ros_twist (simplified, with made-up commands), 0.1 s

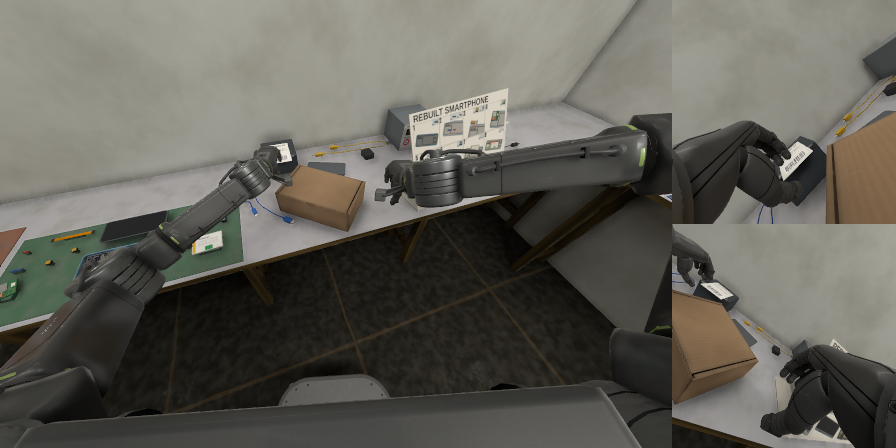R 522 -159 173, 26 0 -97, 97 0 26, 49, tips 13 9 105, 17 71 105, 4 71 105, -10 72 102, -23 73 92. L 716 143 113, 55 -6 -83, -83 2 -55, 28, tips 12 -19 104, 18 -60 105, 3 -60 105, -11 -60 102, -23 -62 92. Base. Camera 130 -4 540, 63 -4 -78, -6 -100 0

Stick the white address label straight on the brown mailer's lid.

right_twist: {linear: {x: 0.001, y: -0.003, z: -0.001}, angular: {x: 0.00, y: 0.00, z: 0.00}}
right_gripper: {position: 0.050}
right_thumb: {thumb_x: 0.000, thumb_y: 0.000, thumb_z: 0.000}
right_index: {index_x: 0.000, index_y: 0.000, index_z: 0.000}
right_middle: {middle_x: 0.000, middle_y: 0.000, middle_z: 0.000}
right_ring: {ring_x: 0.000, ring_y: 0.000, ring_z: 0.000}
right_little: {little_x: 0.000, little_y: 0.000, little_z: 0.000}
left_twist: {linear: {x: 0.094, y: -0.018, z: -0.045}, angular: {x: 0.11, y: -0.20, z: 0.62}}
left_gripper: {position: 0.028}
left_thumb: {thumb_x: 0.000, thumb_y: 0.000, thumb_z: 0.000}
left_index: {index_x: 0.000, index_y: 0.000, index_z: 0.000}
left_middle: {middle_x: 0.000, middle_y: 0.000, middle_z: 0.000}
left_ring: {ring_x: 0.000, ring_y: 0.000, ring_z: 0.000}
left_little: {little_x: 0.000, little_y: 0.000, little_z: 0.000}
cmd_vel: {linear: {x: 0.000, y: 0.000}, angular: {z: 0.00}}
